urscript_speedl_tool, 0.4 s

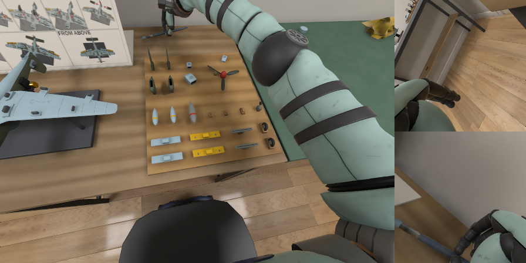R -96 314 540, -31 95 -7, -37 -5 93, 0, tips 14 29 91, 16 44 93, 6 37 55. L -543 386 -198, 5 98 -21, 100 -4 2, 81, tips 13 10 103, 18 -89 104, 3 -90 105. Base. Camera 1155, 6 91 42, 100 -7 0

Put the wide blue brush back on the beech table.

speedl(in_tool([-0.013, -0.005, 0.033, -0.03, 0.07, 0.07]), a=5) # right
rq_move(254) # right
set_thumb([0.000, 0.000, 0.000]) # right
set_index([0.000, 0.000, 0.000]) # right
set_middle([0.000, 0.000, 0.000]) # right
speedl(in_tool([0.000, 0.000, 0.000, 0.00, 0.00, 0.00]), a=5) # left
rq_move(0) # left
set_thumb([0.000, 0.000, 0.000]) # left
set_index([0.000, 0.000, 0.000]) # left
set_middle([0.000, 0.000, 0.000]) # left
set_base([0.000, 0.000, 0.000])
